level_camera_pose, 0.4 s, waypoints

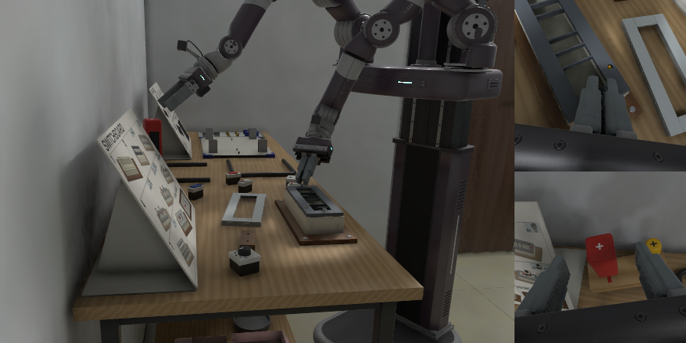R -235 131 1219, -71 63 -31, -39 1 92, 75. L 127 314 1166, -33 65 -68, -89 2 46, 8. Base. Camera 398, 1 25 97, 100 -2 0
R441533555429563469461501592075 L532579542467565432411502546008 B500500500

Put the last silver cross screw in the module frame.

L531579541466564431411502546027
